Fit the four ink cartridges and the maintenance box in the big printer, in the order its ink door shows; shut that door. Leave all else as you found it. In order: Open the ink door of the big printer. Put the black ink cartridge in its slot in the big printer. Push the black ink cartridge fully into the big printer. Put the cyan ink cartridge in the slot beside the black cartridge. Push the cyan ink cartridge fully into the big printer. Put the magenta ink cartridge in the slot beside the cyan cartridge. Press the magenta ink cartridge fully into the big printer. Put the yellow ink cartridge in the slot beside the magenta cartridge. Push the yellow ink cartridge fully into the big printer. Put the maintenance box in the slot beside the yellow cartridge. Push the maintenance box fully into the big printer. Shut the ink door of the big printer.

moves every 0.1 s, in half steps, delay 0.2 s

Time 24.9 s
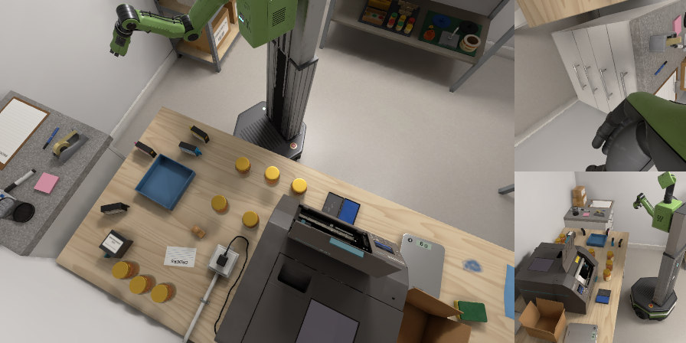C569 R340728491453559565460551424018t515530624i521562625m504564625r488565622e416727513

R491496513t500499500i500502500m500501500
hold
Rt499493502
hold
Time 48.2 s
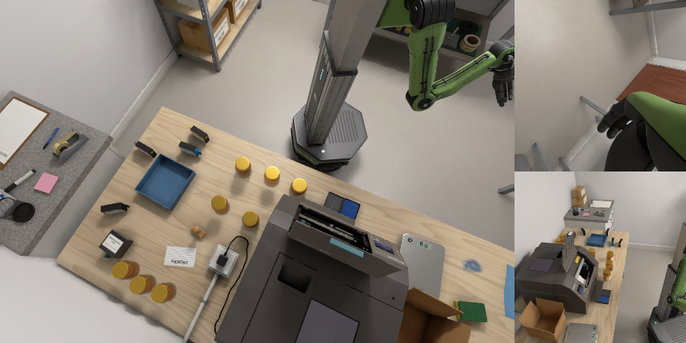C569 R746738423530554421559555559074t515502624i522591626m504591625r487591621e665739427

B499501537
B500501530
R498500498 B500501522
B499501513
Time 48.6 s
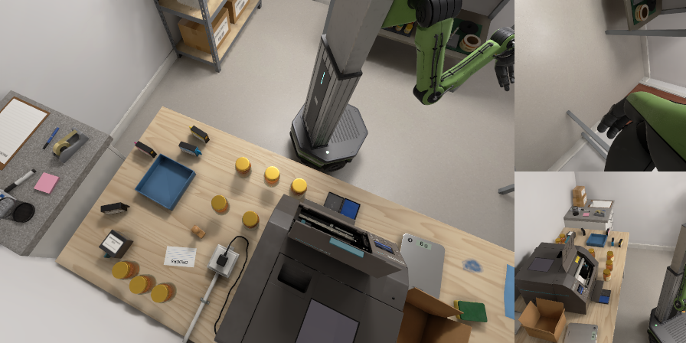C569 R755738443541554426550555567074t515502624i522591626m504591625r487591621e675739435

hold
B497501500
B492501494
B486501490
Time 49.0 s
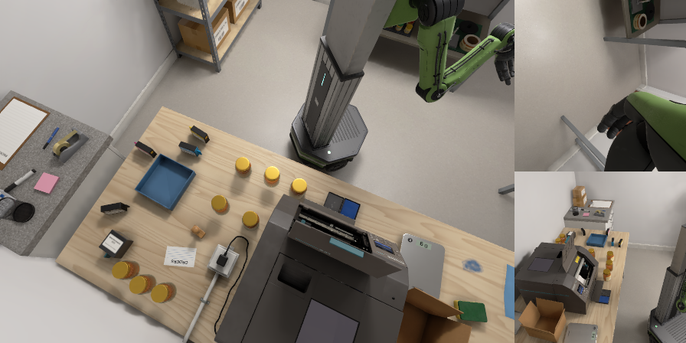C569 R756738447544553427547555569074t515502624i522591626m504591625r487592621e676739436

B481501489
B475501487
B469501484
B464501482
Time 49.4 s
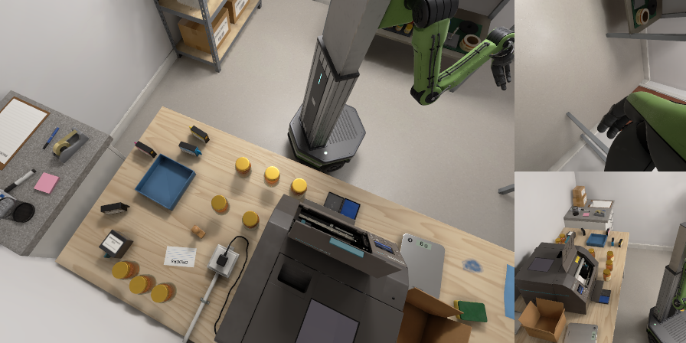C569 R747739437539553425551555566074t515502624i522591626m504591625r487592621e664739430

B460500479
R496498499 B455500474
B450500468
B446501462
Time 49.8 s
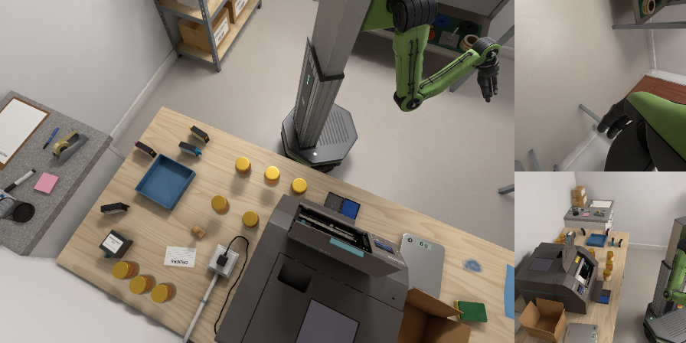C569 R725739422532553422557555561074t515502624i522591626m504591625r487592621e641739422

B442501457
R498498500 B439501454
R500498500500500500500 B436501450
B433502446
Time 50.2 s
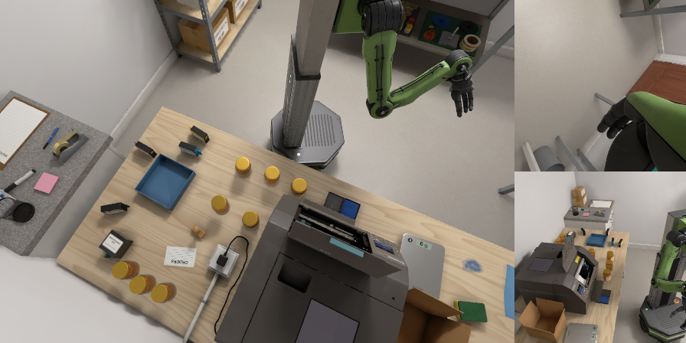C569 R690739403521553418565555553074t515502624i522591626m504591625r487592621e606739415

R498500500 B431502442
B429502441
B428503439
R500498502 B427503436
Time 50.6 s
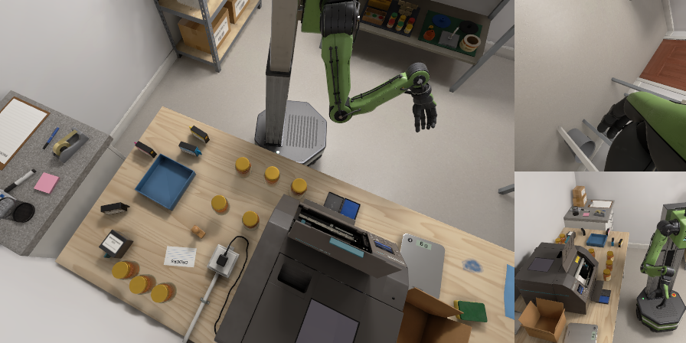C569 R645739386507553416573555541074t515502624i522591626m504591625r487592621e563739412

B426503436
B427504437
B427504436
B428504439
